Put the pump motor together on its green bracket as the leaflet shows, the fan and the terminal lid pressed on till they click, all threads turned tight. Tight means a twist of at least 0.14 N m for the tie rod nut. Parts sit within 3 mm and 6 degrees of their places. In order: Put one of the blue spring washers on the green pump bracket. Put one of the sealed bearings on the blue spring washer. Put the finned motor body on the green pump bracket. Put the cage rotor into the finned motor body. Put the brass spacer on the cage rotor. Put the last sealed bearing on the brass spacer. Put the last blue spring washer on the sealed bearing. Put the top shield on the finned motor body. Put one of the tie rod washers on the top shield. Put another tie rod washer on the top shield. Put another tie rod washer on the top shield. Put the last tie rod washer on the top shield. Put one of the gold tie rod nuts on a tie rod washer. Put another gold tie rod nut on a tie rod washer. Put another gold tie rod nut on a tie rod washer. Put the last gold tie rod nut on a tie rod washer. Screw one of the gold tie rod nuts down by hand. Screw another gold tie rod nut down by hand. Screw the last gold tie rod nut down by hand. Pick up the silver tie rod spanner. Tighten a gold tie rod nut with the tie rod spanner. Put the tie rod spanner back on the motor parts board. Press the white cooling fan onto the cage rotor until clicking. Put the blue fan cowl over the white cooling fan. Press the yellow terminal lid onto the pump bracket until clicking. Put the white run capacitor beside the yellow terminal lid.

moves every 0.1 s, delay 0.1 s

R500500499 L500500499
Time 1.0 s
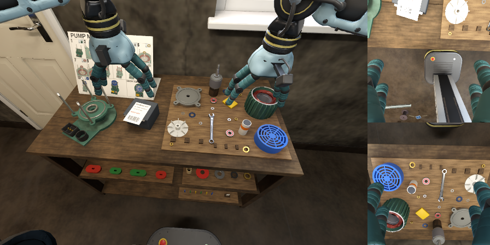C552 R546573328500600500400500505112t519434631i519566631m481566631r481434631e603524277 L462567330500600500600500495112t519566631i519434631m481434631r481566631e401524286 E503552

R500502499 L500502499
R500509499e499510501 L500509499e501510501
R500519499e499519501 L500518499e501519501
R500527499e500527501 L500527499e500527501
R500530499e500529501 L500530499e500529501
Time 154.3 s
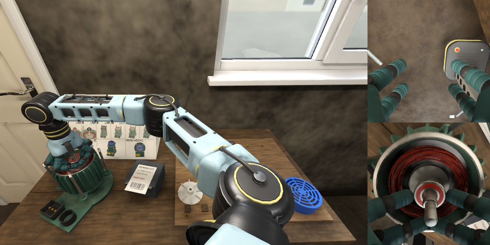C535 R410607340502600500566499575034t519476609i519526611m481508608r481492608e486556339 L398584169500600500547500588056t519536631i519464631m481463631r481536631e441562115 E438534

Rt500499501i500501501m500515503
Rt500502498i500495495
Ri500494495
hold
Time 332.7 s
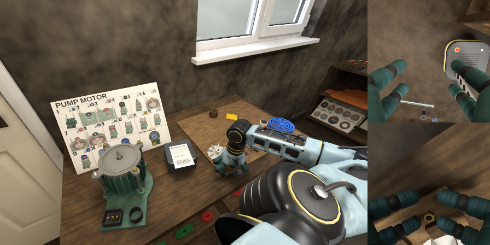C538 R545642349500600499400500501018t519483609i519517609m481517609r481483609e598571297 L387583192500600500565500576056t519536631i519464631m481463631r481536631e417562131 E451537

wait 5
R500500500
hold
hold
Rt500505500i500495500m500495500r500505500
hold
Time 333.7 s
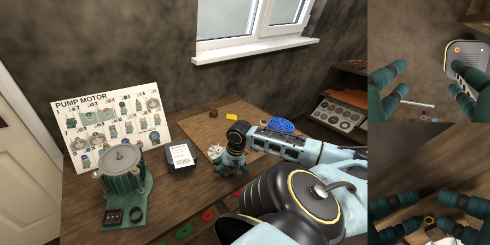C538 R545642349500600499400500501018t519483609i519517609m481517609r481483609e598571297 L387583192500600500565500576056t519536631i519464631m481463631r481536631e417562131 E451537

Rt500505500i500495500m500495500r500505500
Rt500505500i500495500m500495500r500505500
Rt500505500i500495500m500495500r500505500
Rt500505500i500495500m500495500r500505500
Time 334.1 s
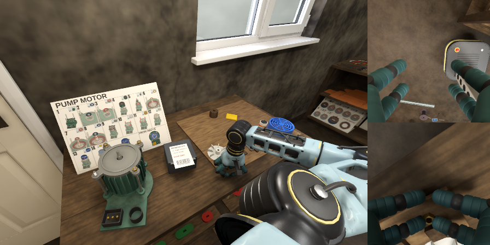C538 R545642349500600499400500501005t519490609i519511609m481511609r481489609e598571297 L387583192500600500565500576056t519536631i519464631m481463631r481536631e417562131 E451537

R500500499t500505500i500495500m500501500r500499500
Rt500500499i500499499m500499499r500501499
Rt500502498i500496497m500495497r500505497
Rt500501499i500497498m500496499r500504499
hold
Ri500498499
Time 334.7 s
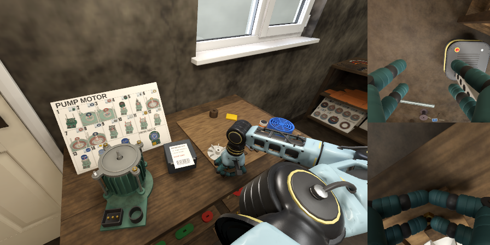C538 R545642349500600500400500501000t519494609i519507609m481510609r481490609e598571297 L387583192500600500565500576056t519536631i519464631m481463631r481536631e417562131 E451537

Rm500496498r500504498
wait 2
R500497500
R498492500500498500500
R491483502500493500500
R482476502500487500500e496499512
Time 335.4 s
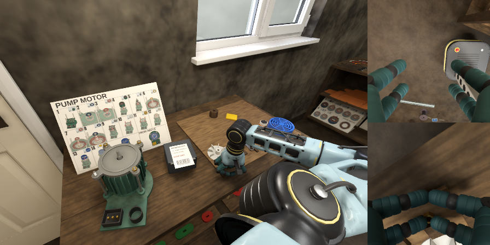C538 R545640349500600499400500500000t519494609i519507609m481510610r481490610e598571297 L387583192500600500565500576056t519536631i519464631m481463631r481536631e417562131 E451537

R470468503500480500500e492499522
R459464502500473500500
R450461500500467500500
R445461497500462500500
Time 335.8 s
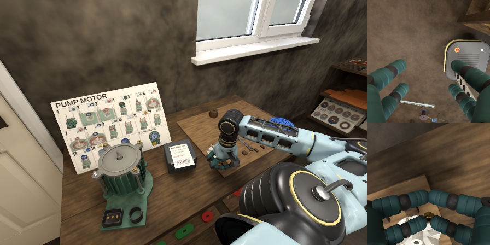C538 R535631350500600500402500478000t519494609i519507609m481509610r481490610e596570303 L387583192500600500565500576056t519536631i519464631m481463631r481536631e417562131 E451537

R441462492500460500500
R440464489500458501500
R438466485499457501500
R438468483499456501500
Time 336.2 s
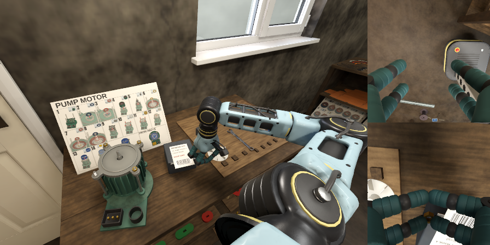C538 R517619348501600500421501438000t519494609i519507609m481509610r481490610e589565317 L387583192500600500565500576056t519536631i519464631m481463631r481536631e417562131 E451537

R438469481500456501500
R438469480500456501500
R438469479500456501500
R438470479499456501500i500499499e441467530
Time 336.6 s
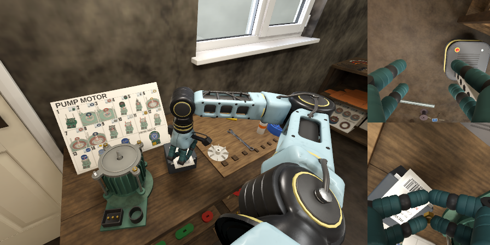C538 R497609342501600500459501409000t519494609i519507609m481509610r481490610e575557332 L387583192500600500565500576056t519536631i519464631m481463631r481536631e417562131 E451537

R438470479499456501500e439466524
R438471479500456501500e437466518
R438473479500456501500
R438475479500456501500
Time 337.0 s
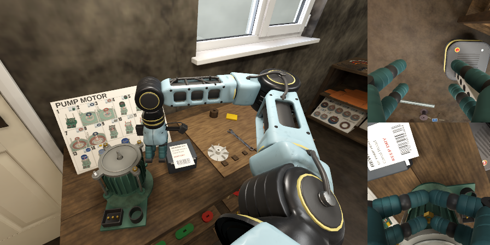C538 R477599335501600500507500400000t519494609i519507609m481509610r481490610e555546340 L387583192500600500565500576056t519536631i519464631m481463631r481536631e418562131 E451537

R437479479499456501500
R438482480499456501500i500498498
R439486480499457502500e438487494
R442490481500459502500e442490491
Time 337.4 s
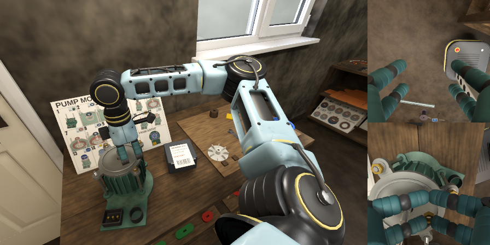C538 R457593329502600500553499415000t519494609i519507609m481509610r481490610e535539342 L387583192500600500565500576056t519536631i519464631m481463631r481536631e418562131 E451537

R449496483500464502500i500498499e450495490
R458501487500470502500e459498490
R471508491500479502500e472503493
R483513496500487502500
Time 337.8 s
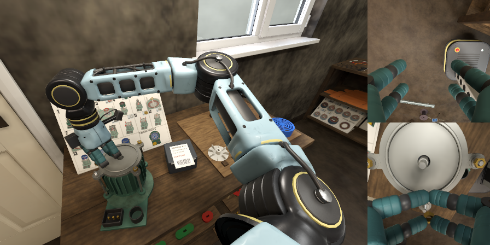C538 R441591324501600500581499441000t519494609i519507609m481509610r481490610e518536339 L388583192500600500565500576056t519536631i519464631m481463631r481536631e418562131 E451537

R493512499
hold
hold
R501501500
